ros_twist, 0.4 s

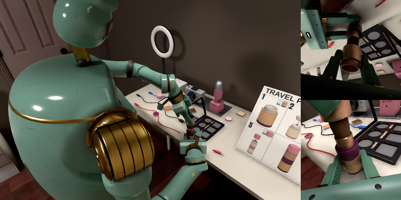R 446 15 27, 52 81 -27, 84 -54 0, 37. L 449 18 126, 36 -31 -88, 64 76 -1, 37. Base. Camera 7 -514 704, 35 75 -56, 87 -48 -9

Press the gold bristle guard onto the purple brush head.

right_twist: {linear: {x: 0.000, y: 0.000, z: 0.000}, angular: {x: 0.00, y: 0.00, z: 0.00}}
right_gripper: {position: 0.000}
left_twist: {linear: {x: 0.003, y: -0.002, z: -0.025}, angular: {x: 0.06, y: 0.07, z: 0.00}}
left_gripper: {position: 0.027}
cmd_vel: {linear: {x: 0.000, y: 0.000}, angular: {z: 0.000}}
